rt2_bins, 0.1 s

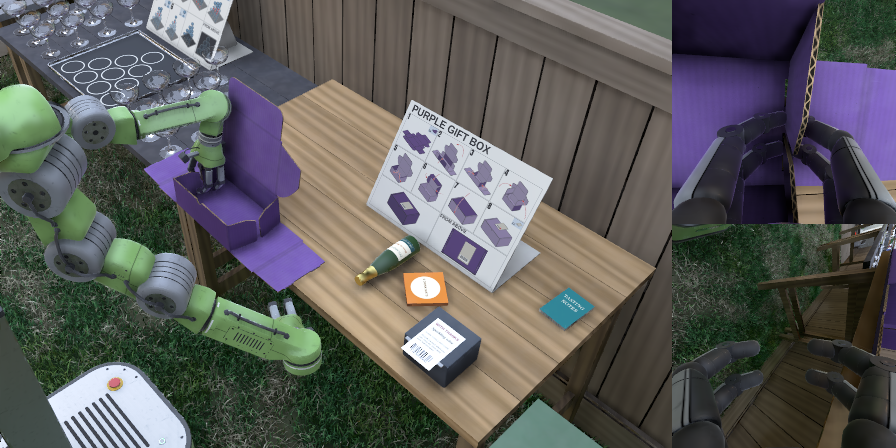R 438 -331 700, 34 71 -61, 27 55 79, 46, tips 18 -31 131, 18 31 130, -18 31 131, -18 -31 131. L 542 114 795, -22 8 -97, 1 100 8, 0, tips 18 10 147, 18 -3 143, -18 -6 139, -18 8 140. Base. Camera -180 -1188 2033, 49 53 -69, 73 -68 0

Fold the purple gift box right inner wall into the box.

0 131 135 125 129 128 128 162 128 128 128 128 128 128 128 128 128 128 128 128 128 128 128 128 128 128 255 128 128 128 128 128 128 128 128 128 128 128 128 128 128 128
